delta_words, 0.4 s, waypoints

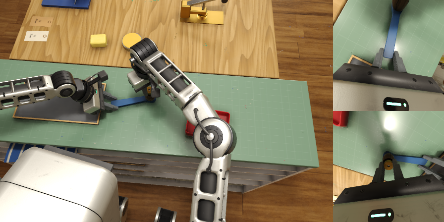R -57 772 407, 0 100 0, -85 0 -53, 23. L -186 826 382, 51 85 11, 20 0 -98, 27. Base. Camera 843, 0 92 39, 100 0 0

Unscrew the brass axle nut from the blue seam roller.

R left 1 ccw 51 close 22 L right 0 tipaway 0 close 27 B499500500
